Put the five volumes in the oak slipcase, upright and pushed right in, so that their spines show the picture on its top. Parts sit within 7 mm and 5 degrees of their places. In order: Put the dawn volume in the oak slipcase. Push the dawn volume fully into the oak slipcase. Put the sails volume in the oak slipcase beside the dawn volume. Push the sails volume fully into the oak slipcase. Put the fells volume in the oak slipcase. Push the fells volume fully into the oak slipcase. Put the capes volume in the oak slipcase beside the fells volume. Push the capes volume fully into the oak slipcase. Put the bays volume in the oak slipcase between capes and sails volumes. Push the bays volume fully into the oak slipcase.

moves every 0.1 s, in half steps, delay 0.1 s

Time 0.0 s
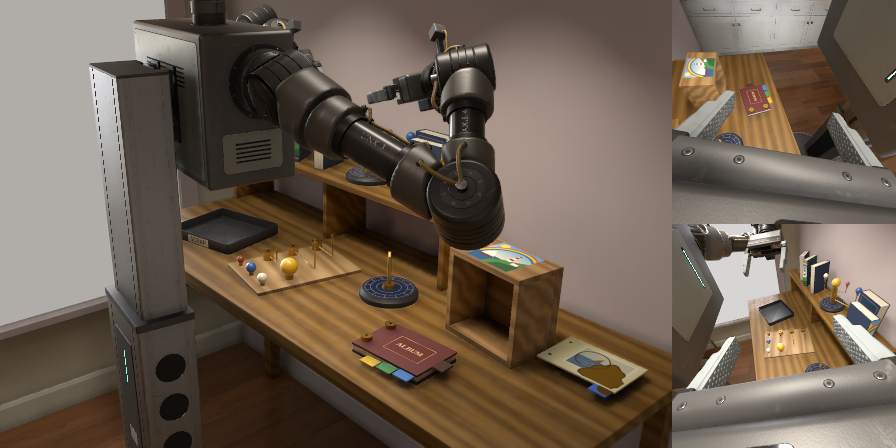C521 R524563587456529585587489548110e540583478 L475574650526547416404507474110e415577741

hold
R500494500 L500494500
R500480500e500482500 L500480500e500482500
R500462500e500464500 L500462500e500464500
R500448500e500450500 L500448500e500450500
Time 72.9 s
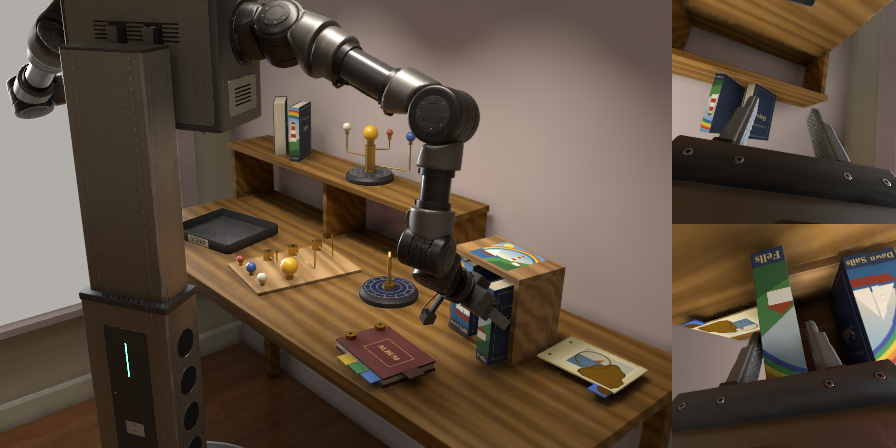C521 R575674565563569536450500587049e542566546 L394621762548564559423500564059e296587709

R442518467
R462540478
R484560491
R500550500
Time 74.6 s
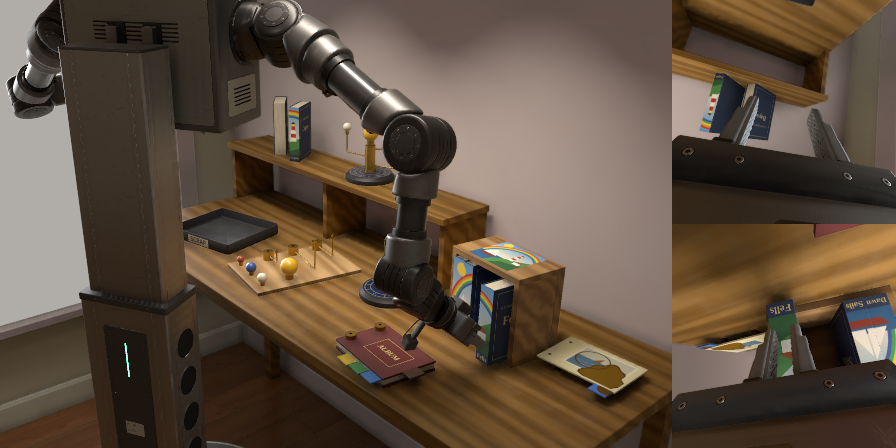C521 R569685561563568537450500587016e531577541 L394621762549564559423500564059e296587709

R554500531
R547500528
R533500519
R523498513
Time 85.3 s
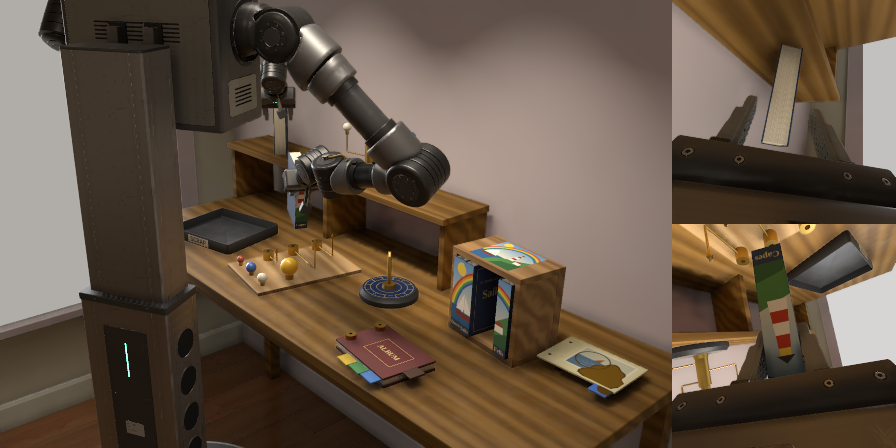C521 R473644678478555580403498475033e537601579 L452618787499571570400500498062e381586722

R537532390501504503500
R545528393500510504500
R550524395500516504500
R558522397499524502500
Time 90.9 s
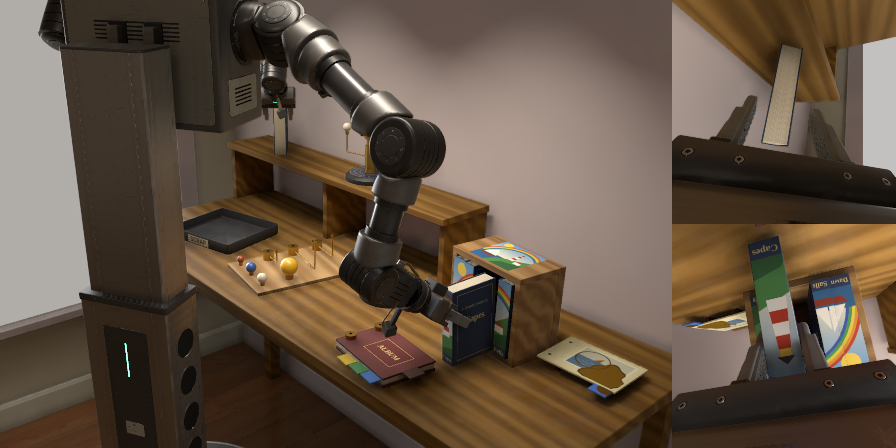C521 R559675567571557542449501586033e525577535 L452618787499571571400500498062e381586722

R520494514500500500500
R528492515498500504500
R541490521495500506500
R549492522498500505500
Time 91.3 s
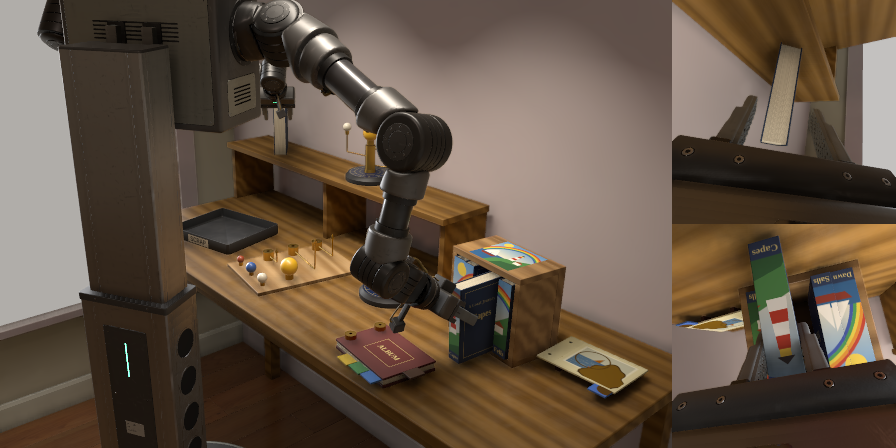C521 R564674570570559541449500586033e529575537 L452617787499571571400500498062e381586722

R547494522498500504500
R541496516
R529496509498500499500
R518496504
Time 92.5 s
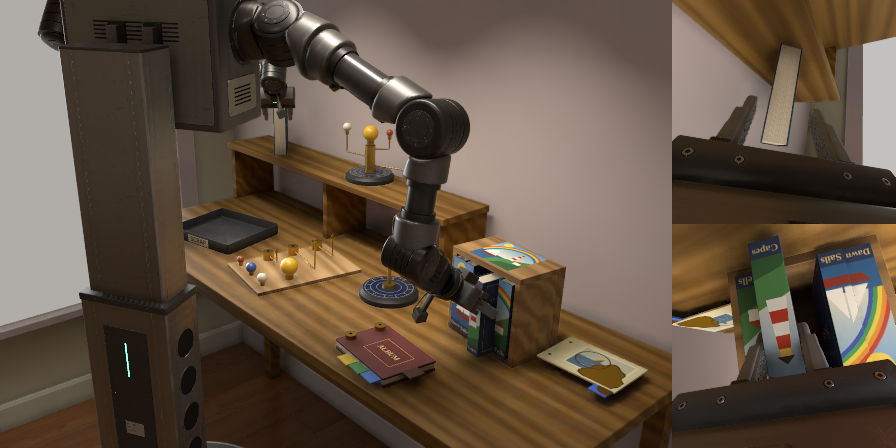C521 R574674574568562540449500586035e537570543 L452618787499571571400500498062e381586722

hold
R495500498
R476506485
R455512473
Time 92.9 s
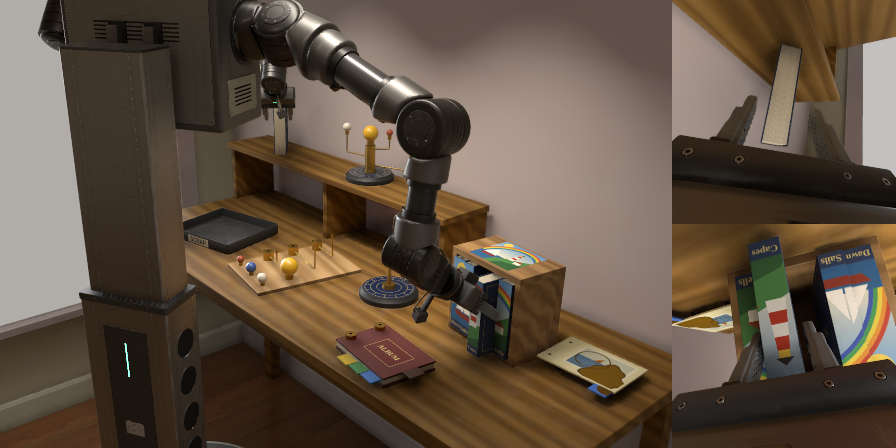C521 R574674574567562540449501586045e537570543 L452618787499571571400500498062e381586722

R441514464e468522479
R443518465
R463540479
R484560491
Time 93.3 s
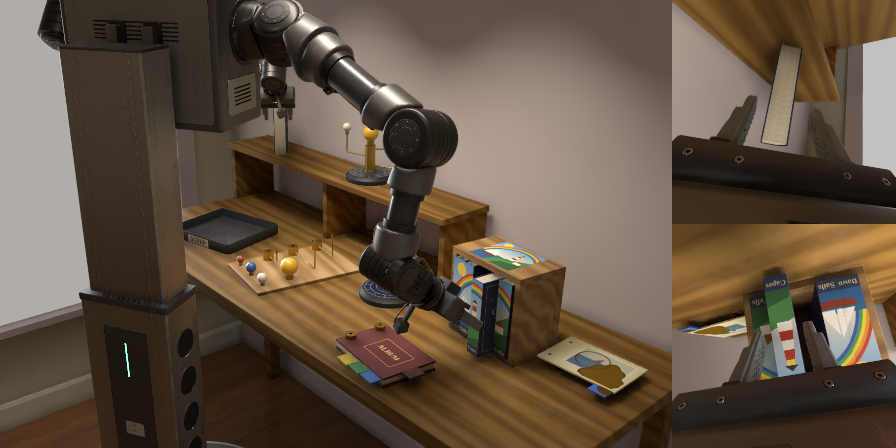C521 R563677568567562540449501586045e531574539 L452618787499571571400500498062e381586722

R497548501
hold
R500502500
R500498500500500500468
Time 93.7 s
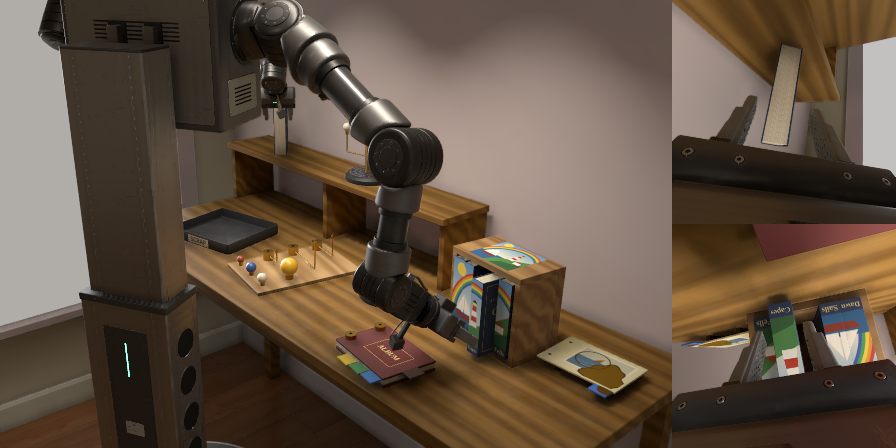C521 R563685568567562540449501586045e525582538 L452618787499571570400500498062e381586722

hold
hold
hold
hold
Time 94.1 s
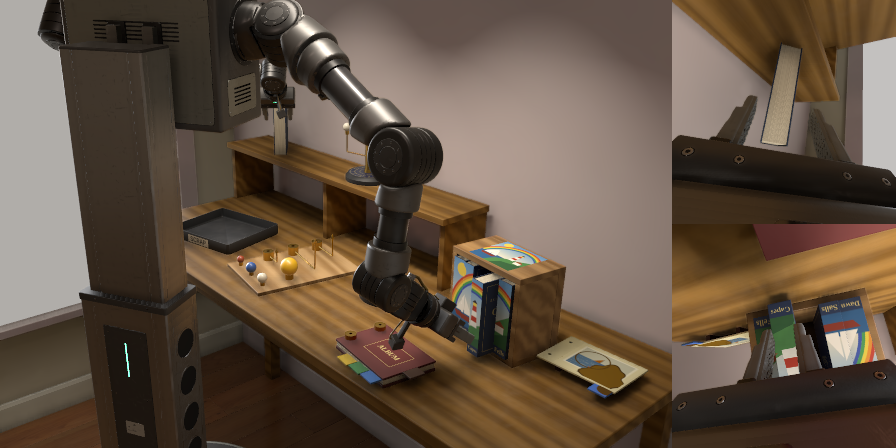C521 R563685568567562540449501586017e525582538 L452618787499571571400500498062e381586722

hold
R502500501
R509500504
R521500512
R538500524
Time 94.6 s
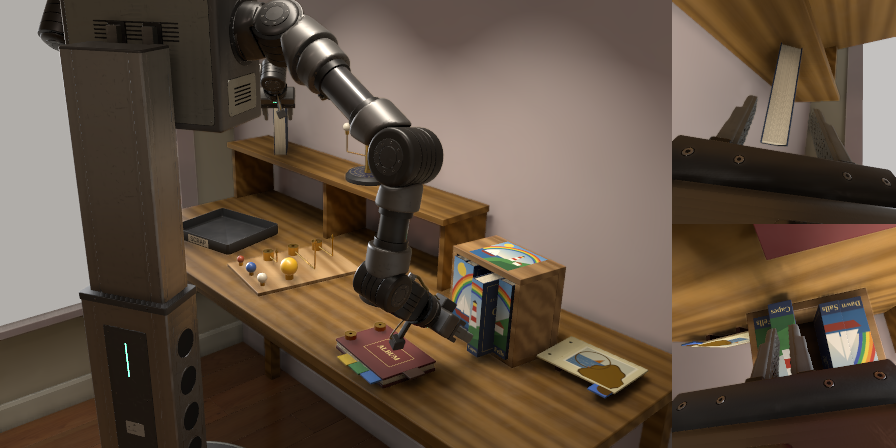C521 R563685568567562540449501586013e525582539 L452618787499571571400500498062e381586722

R549500531
R551500532
R545500527
R533500519
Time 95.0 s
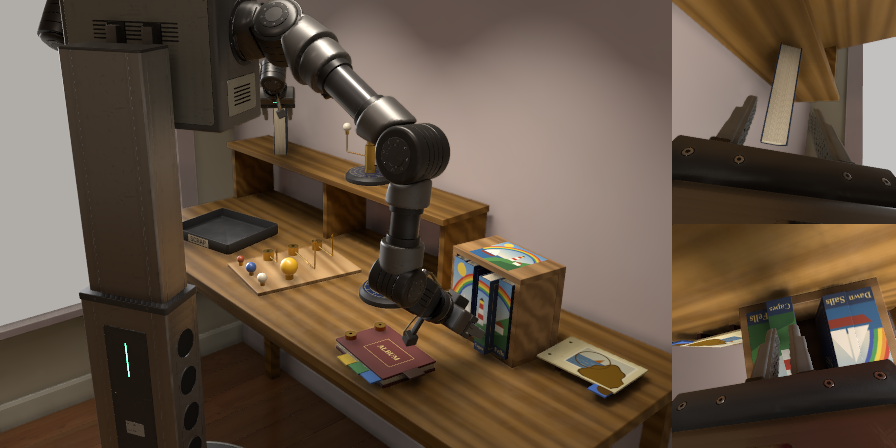C521 R571685572567562540449501586013e529581541 L452617787499571571400500498062e381586722

R523500513
hold
hold
R503498503
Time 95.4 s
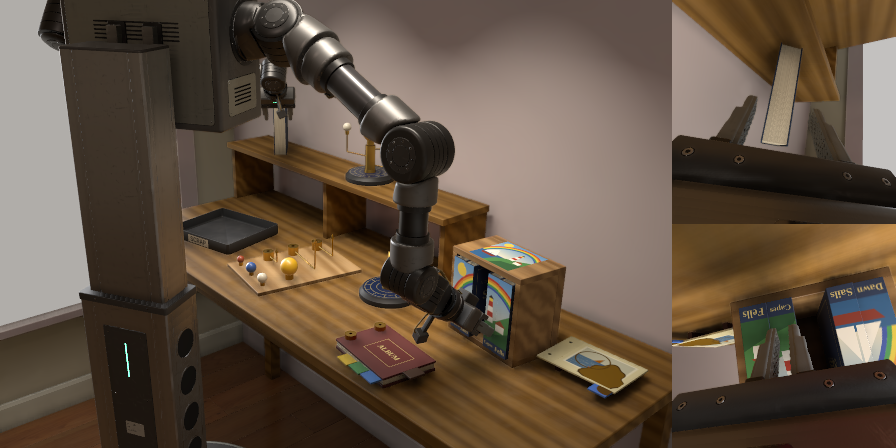C521 R575686575567562540449501586013e531581543 L452618787499571571400500498062e381586722

hold
hold
R493496497 L501506512
R481494489 L501512522
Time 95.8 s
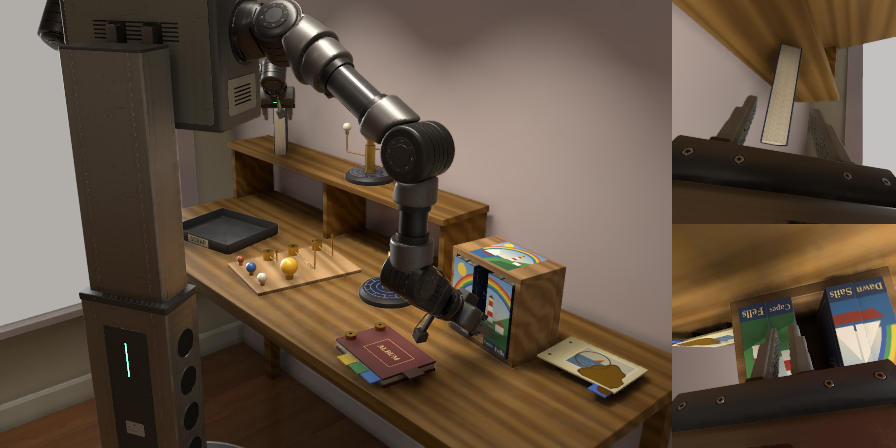C521 R575685575567562540449501586013e531581543 L452618787499571571400500498062e381586722

R463492479 L501524542
R453490472 L498532558
R455492473e489498486 L497536569
R469494481 L498534567e534458507
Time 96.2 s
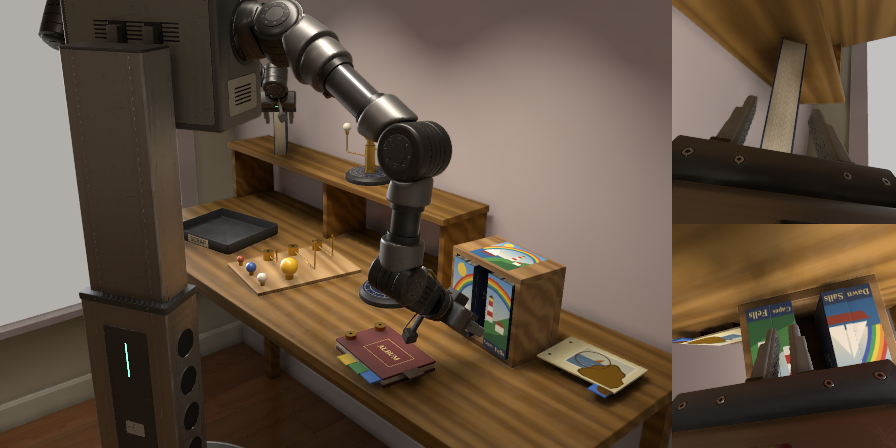C521 R568684571567562540449501586013e529580541 L452623797499571570400500498062e383582724

R484498491 L500528553e534464502
L501516536e527474499
L501510516e514490498
Le507496499
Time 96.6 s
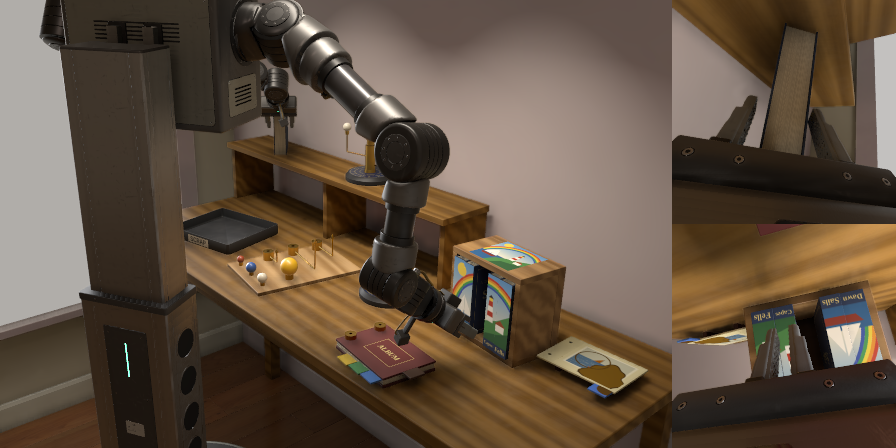C521 R565683569567562540449501586013e528580539 L452628806499571570400500498062e390575724

hold
L500498500500502500460
L500500500500502500460
L500500500500500500460
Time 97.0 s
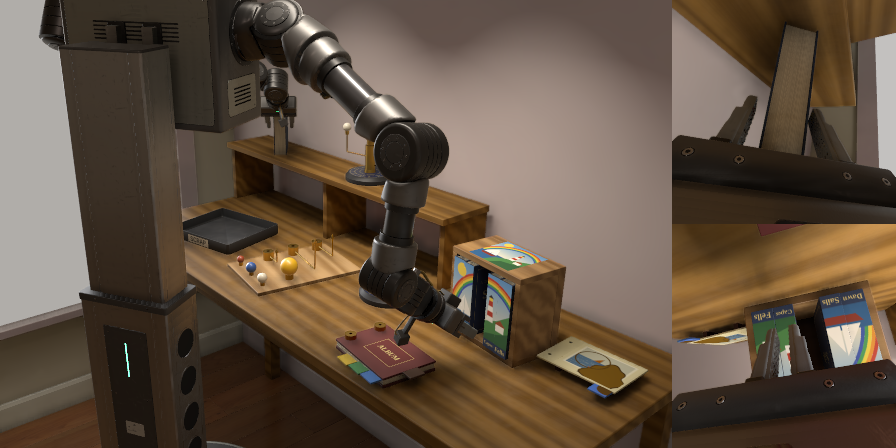C521 R565683569567562540449501586013e528580539 L452628806499571571400500499062e390575724

hold
L500500500500500500460
L500498500500500500490
L500498500500500500490
L500498500500500500490
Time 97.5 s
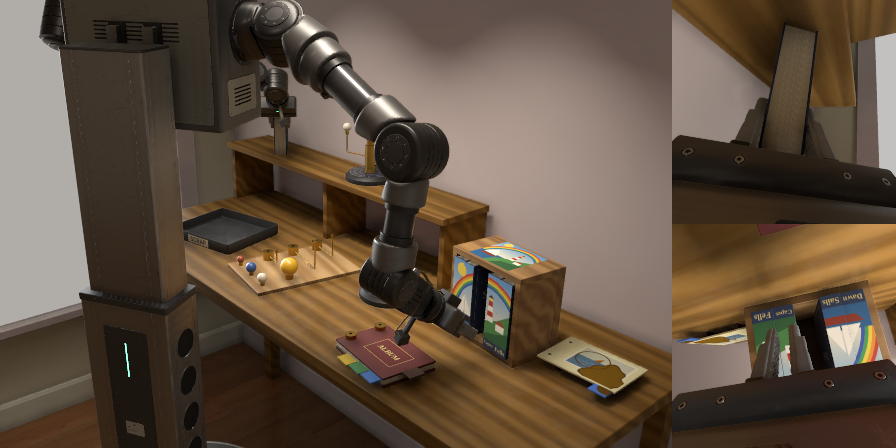C521 R565683569567562540449501586013e528580539 L452628806499571570400500499039e390575724

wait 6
R500502500
L501496498
hold
hold
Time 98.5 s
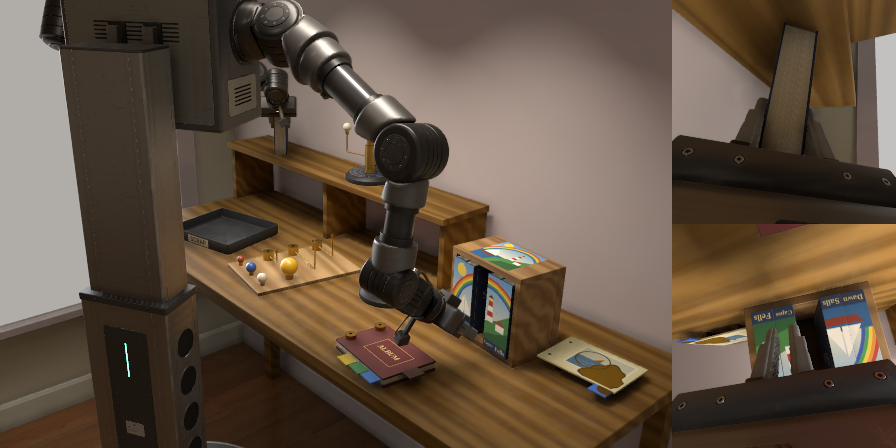C521 R565684569567562540449501586013e527580539 L452628806499571570400500499039e390575724

hold
R490492513498492499500 L502484496502502501500
R477482531497482501500 L506472487500508500500
R460468559495468502500 L513470466500522500500
R446458579493456501500 L521474439500536500500
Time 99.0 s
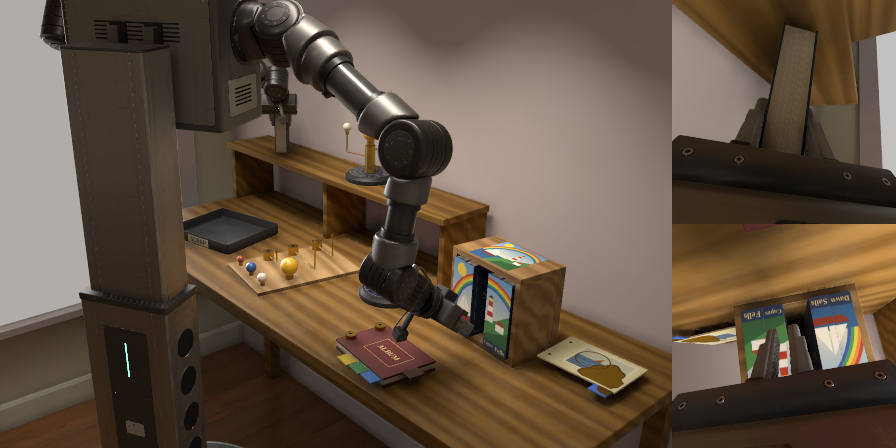C521 R563681573564563544442502582013e529579540 L453625805501572570400500502039e389575725

R436450592490448502500 L528482416500548500500
R433448595490446502500 L532482405500556500500e439544499
R433450595492446503500 L535488399499558502500e450538495
R434450595492444503500 L537488396499560502500e462532491
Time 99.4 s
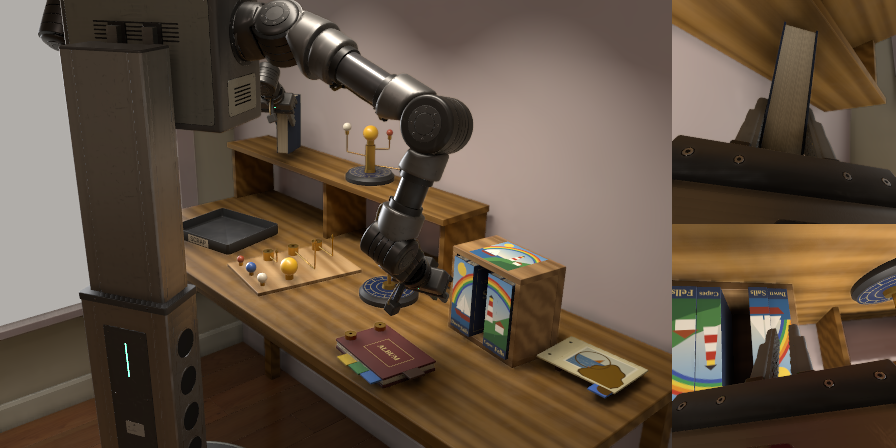C521 R551672591546567558418506558013e539569545 L458623789524573564406500535039e377583726

R440450598491444505500 L539488390500560500500e473532488
R446450603490444507500 L537490385500560500500e479528488
R455450607490444507500 L540490380500558500500e488524488
R464452607490444508500 L540492375499556497500e495520487
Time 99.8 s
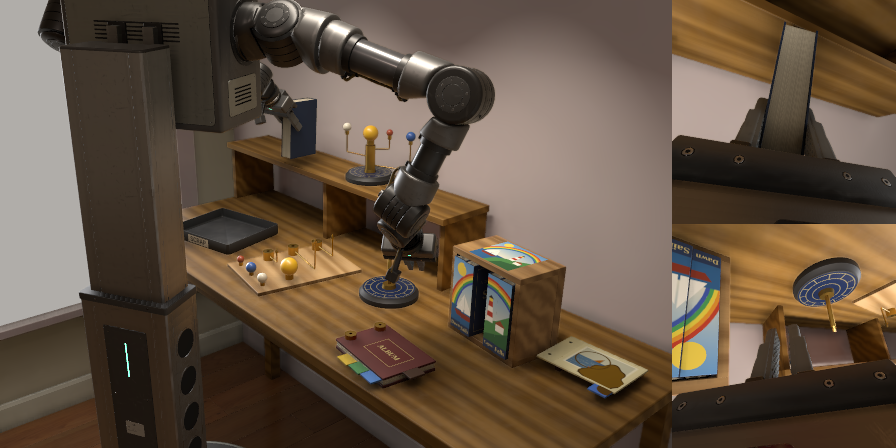C521 R540662611520572566403505524013e550559555 L465621768546574549427499569039e371589724

R475454607491444511500 L541492371499554497500
R484456607490444513503 L539496372499550497500
R491452606490444513500 L539494372502548496500
R493446602491444511507 L537496372502546496500
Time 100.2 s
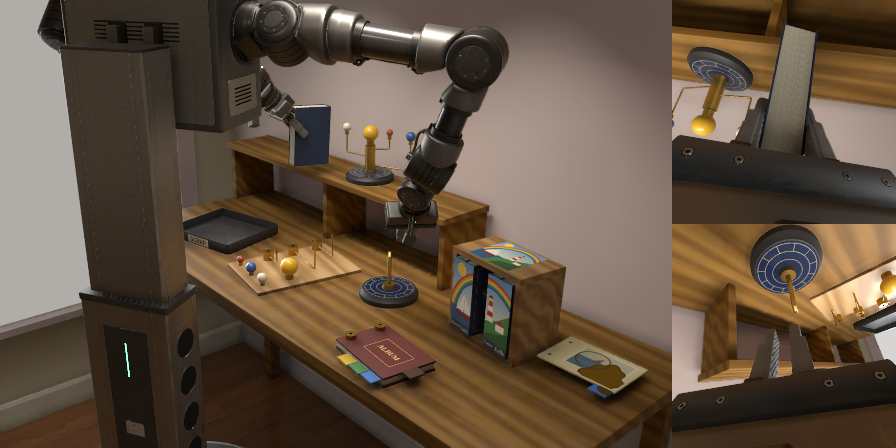C521 R535654632490577563401499486016e559544568 L473621744560574529456501590039e372593721

R489438592491444509500 L537496372501546494500
R481430584497442507511 L535496371500546496500
R474422572502442505500 L534496373500544496500
R469416563506442505512 L535494371500544496500
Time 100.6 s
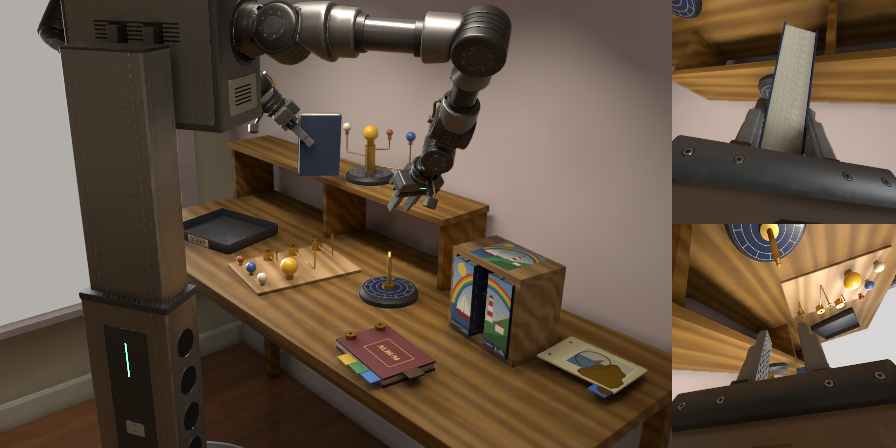C521 R532641650464578551414492450033e561537574 L479621719567573510485501599039e375596717

R463412551509442504500 L534496373500544496500
R458408544512442503512 L533496370501546494500
R457408537512444503500 L532496376501544494500
R455410536513444501506 L531496380500542496500e541500477
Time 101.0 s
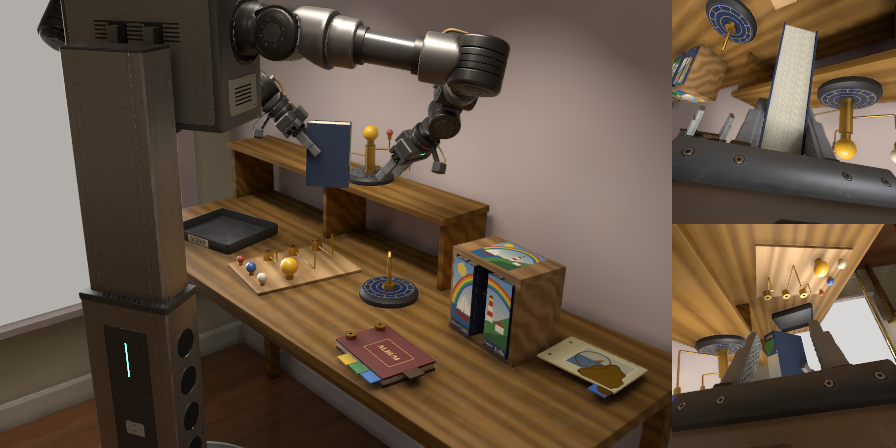C521 R526624660444574539439496421057e560548574 L486621694568572489516500599039e383597712

R463430529510454502500 L522494409499532497500e533488491
R472450522508468502500 L514494436499522497500e518484504
R484474510504482502500e505508533 L506496468e505488509
R492490503 L499496488499504497500
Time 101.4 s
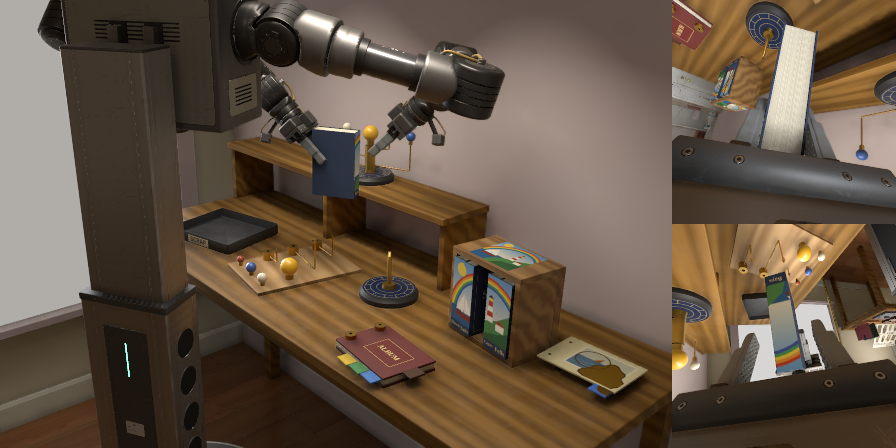C521 R520611666435571527463501407063e560560585 L490621677565572475535500594039e390595709

hold
L497494501
hold
hold
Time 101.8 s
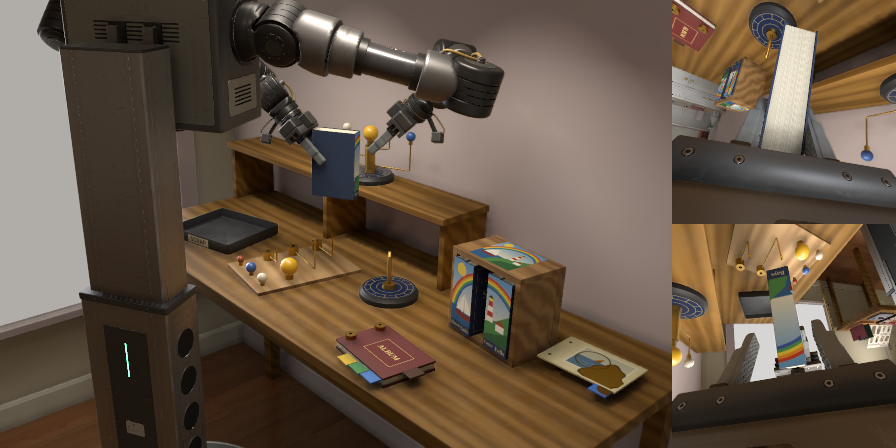C521 R519611666434571525465501406063e561560586 L490621677565572475536500593039e391594710

R489504504 L500494500500500496500
R477512507e499506506 L498494499
R457524513500502500500e499514513
R443532520499502502500e494530519
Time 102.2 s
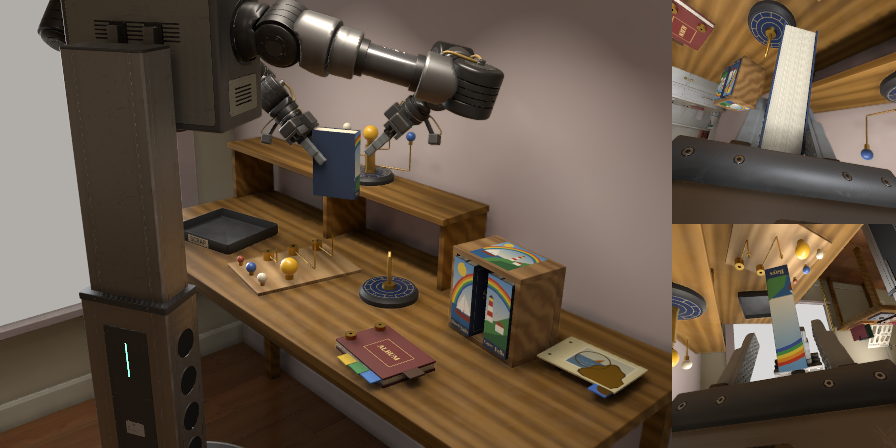C521 R517612667434571525465501406063e561561587 L490621677566571475536500593039e390595710

R434536525
R436536524499502502500
R450528517
R465518510 L498496499497500497500
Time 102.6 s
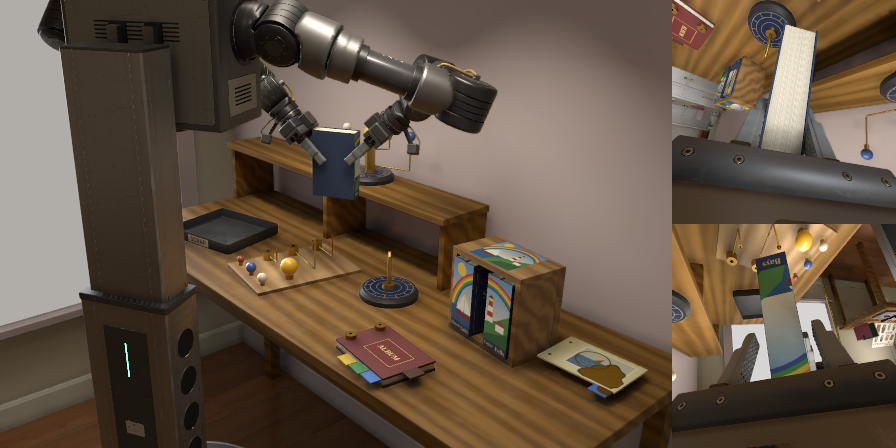C521 R505619672433570526464500407063e559569592 L490621677566571475536500593039e390595710

R482508505
hold
hold
R500500500500500500460
R500498500500500500460
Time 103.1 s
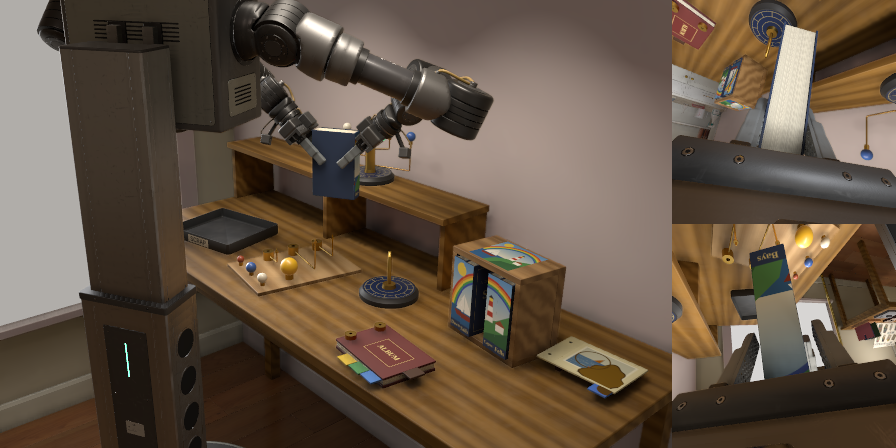C521 R501621673434570526463500407063e558572594 L490621677566570474536500593039e390595710

R498498499500500500460
R499498497500500500460
R498500499500500500460
hold
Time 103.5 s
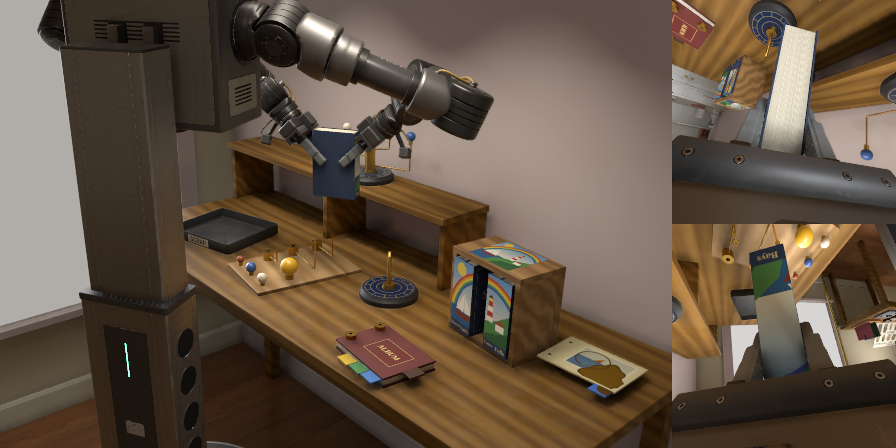C521 R501621673433570526463500407039e558572594 L490621677566571474536500593039e390595710

hold
hold
L498498499500500500522
hold
hold
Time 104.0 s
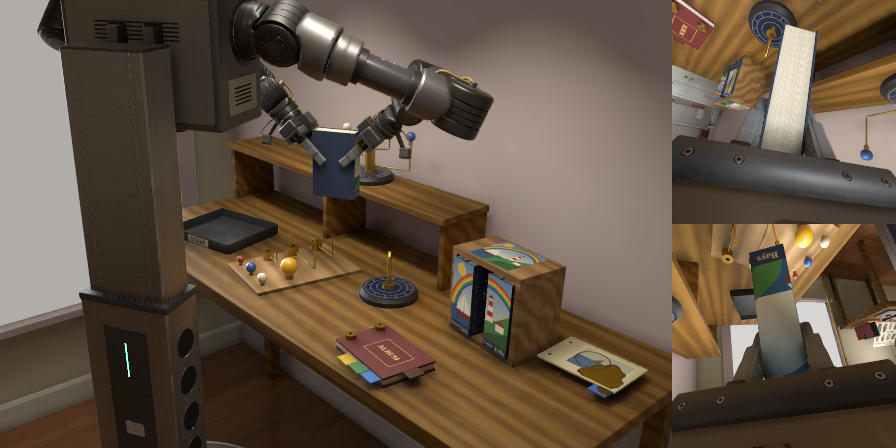C521 R502622673433570526464499407039e558572594 L491621677566571474536500593045e390595710

hold
hold
hold
R507494494 L490498502
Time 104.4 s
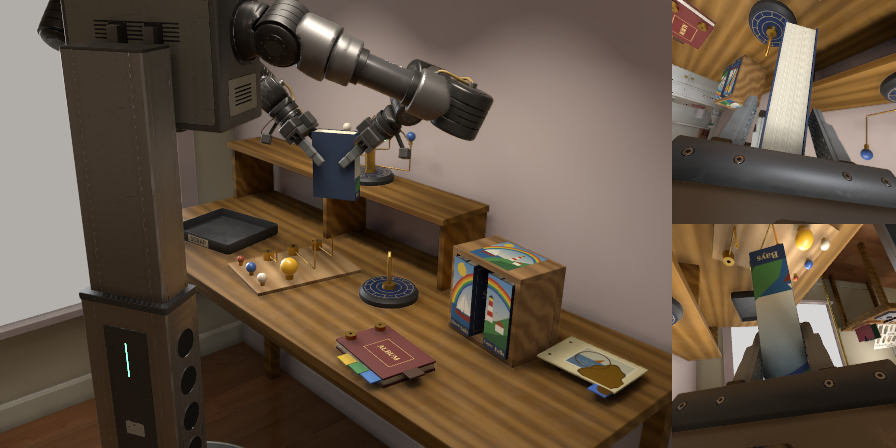C521 R501622673434571526463500407039e557573594 L490621677566571474536500593061e390595710

R523496488 L474496508
R535504476500510500500 L450492523500498500500
R540516465498524499500 L426488541501494498500e429488549
R532530453497538497500 L413486561499490497500e406486556
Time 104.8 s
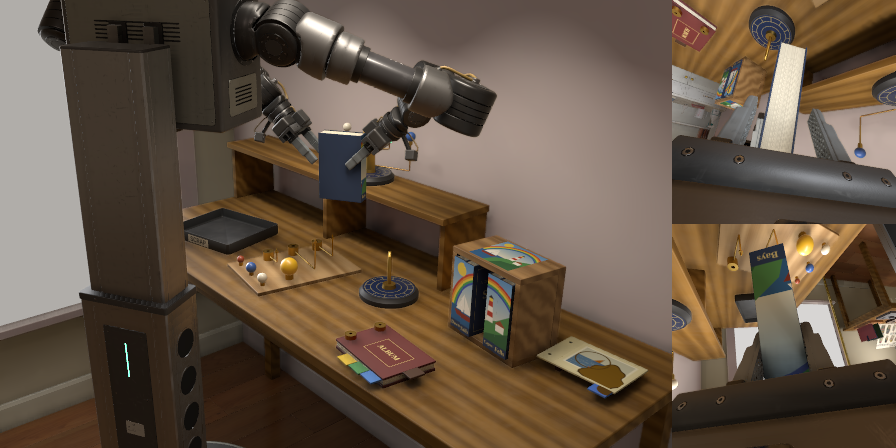C521 R506623670435571528460500409039e558570591 L484620680566571475535500594061e386595712

R520542446497548497500 L413486575498484495500e398492546
R509548442497554497500 L420488584498480495500e395504527
R505548441496556498500 L422490590499478493500
R507548437496556498500 L423492590499478493500
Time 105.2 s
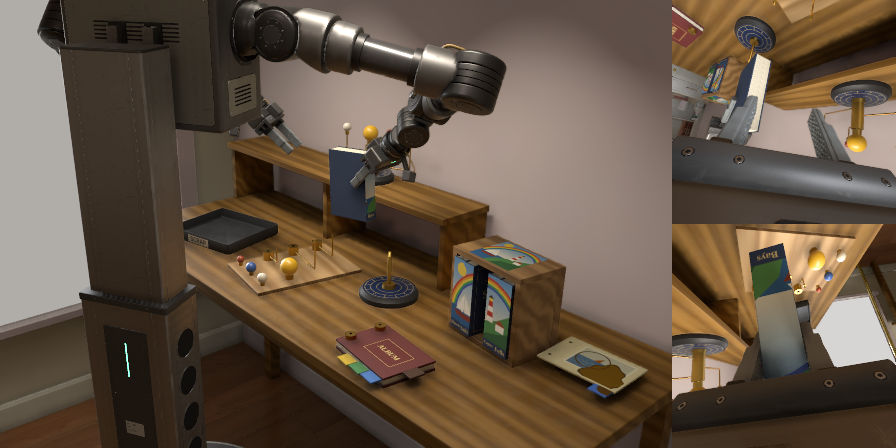C521 R510632660450574546431500427039e559556574 L468618695571568482524500597061e367594721

R508552429496556498500 L422494594499476493500
R508552420496556500500 L419494591498474495500
R508552409497556501500 L418494588500472496500
R508552400500554504500 L415498584500468496500
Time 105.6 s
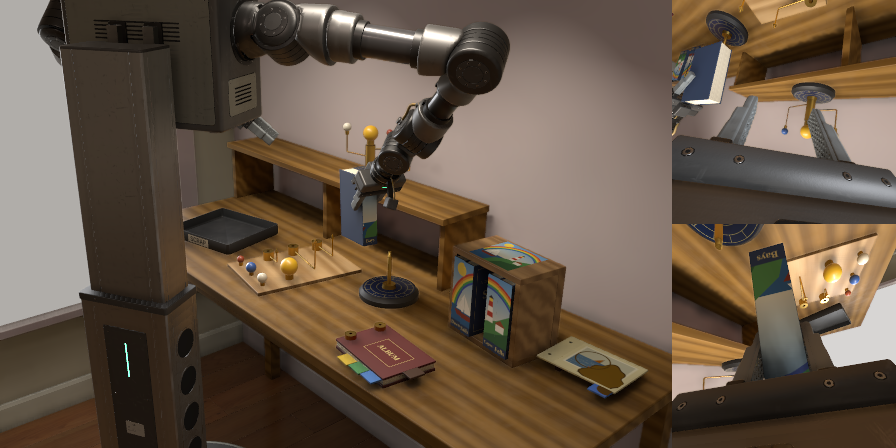C521 R512643646472576559409499459039e559545571 L452616714576565494507501600061e346595723

R509550394502552505500 L412500583500464496500
R512548391504552506500 L408502581501460498500
R515544390505554504500 L405502582500458500500
R521538397505556502500 L404506579500456500500
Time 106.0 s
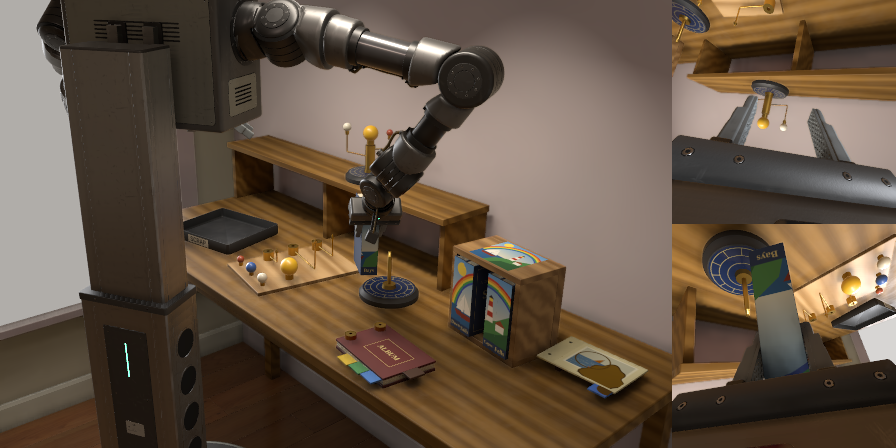C521 R515653626493574567400496494039e555551562 L435616730576563513483500598061e326594720

R529532403504558500500 L400510580500452500500
R535524413505558498500e447546438 L400510575500450500497
R541518420506558496500e452544452 L397510576500448500500
R544512428505558494500e452542456 L396510573501448503500
